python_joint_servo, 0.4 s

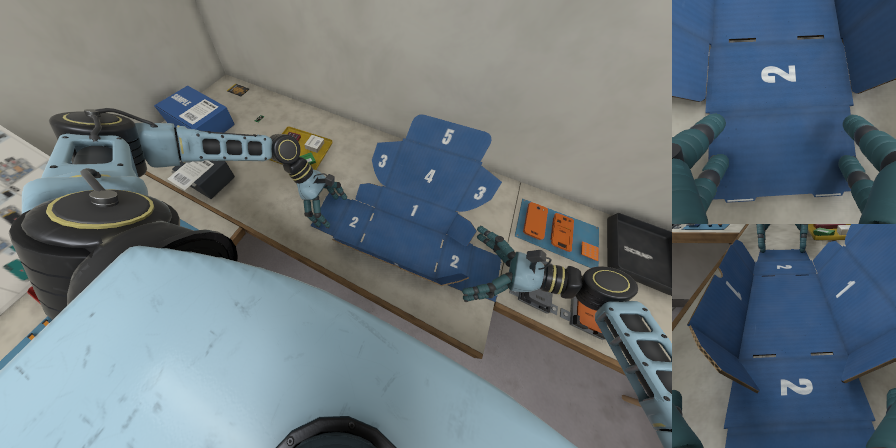R joints 15 54 -34 89 120 -69 -4, 414 -183 61, -3 89 -46, 100 3 0, 112, tips 19 -87 118, 19 88 118, -19 88 118, -19 -88 118. L joints 52 70 -83 105 105 -49 19, 398 207 26, 1 -57 -82, -100 -1 0, 90, tips 19 53 131, 19 -53 131, -19 -55 131, -19 55 131. Torso joints 720. Base. Head 29 63. Camera 103 28 600, 40 22 -89, 48 -88 0
right.servo_j([0.266, 0.946, -0.591, 1.557, 2.092, -1.208, -0.074])
right.gripper.move(0.112)
right.move_thumb(0.019, -0.087, 0.118)
right.move_index(0.019, 0.088, 0.118)
right.move_middle(-0.019, 0.088, 0.118)
right.move_ring(-0.019, -0.088, 0.118)
left.servo_j([0.914, 1.223, -1.448, 1.835, 1.837, -0.848, 0.338])
left.gripper.move(0.090)
left.move_thumb(0.019, 0.053, 0.131)
left.move_index(0.019, -0.053, 0.131)
left.move_middle(-0.019, -0.055, 0.131)
left.move_ring(-0.019, 0.055, 0.131)
torso.move(0.720)
base.move(0.000, 0.000, 0.000)
head.move(0.499, 1.098)

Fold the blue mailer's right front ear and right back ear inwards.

right.servo_j([0.372, 0.846, -0.652, 1.504, 2.014, -1.233, -0.021])
right.move_thumb(0.019, -0.087, 0.119)
right.move_index(0.019, 0.086, 0.120)
right.move_middle(-0.019, 0.087, 0.119)
right.move_ring(-0.019, -0.087, 0.119)
left.servo_j([0.899, 1.202, -1.453, 1.803, 1.854, -0.843, 0.296])
left.move_middle(-0.019, -0.039, 0.133)
left.move_ring(-0.019, 0.035, 0.133)
torso.move(0.719)
base.move(0.000, 0.000, 0.001)
